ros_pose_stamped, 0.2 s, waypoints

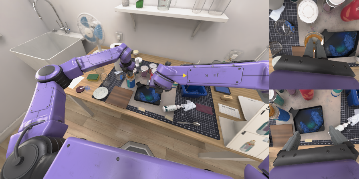R 465 -49 195, 43 -2 -90, -3 -100 0, 94. L 607 149 139, 25 -8 -97, -29 -96 1, 12. Base. Head 12 53. Camera 123 15 612, 59 12 -80, 20 -98 0
right_pose: {position: {x: 0.4650, y: -0.0491, z: 0.1945}, orientation: {x: 0.975, y: -0.014, z: 0.223, w: 0.004}}
right_gripper: {position: 0.0940}
left_pose: {position: {x: 0.6070, y: 0.1492, z: 0.1391}, orientation: {x: 0.981, y: -0.145, z: 0.130, w: 0.022}}
left_gripper: {position: 0.0124}
base: {forward: 0.0000, left: 0.0000, turn_left: 0.000}
head: {pan: 0.204, tilt: 0.930}

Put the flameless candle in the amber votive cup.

right_pose: {position: {x: 0.4649, y: -0.0492, z: 0.1945}, orientation: {x: 0.974, y: -0.009, z: 0.228, w: 0.003}}
left_pose: {position: {x: 0.6069, y: 0.1491, z: 0.1396}, orientation: {x: 0.981, y: -0.145, z: 0.126, w: 0.016}}
base: {forward: 0.0000, left: 0.0000, turn_left: 0.001}
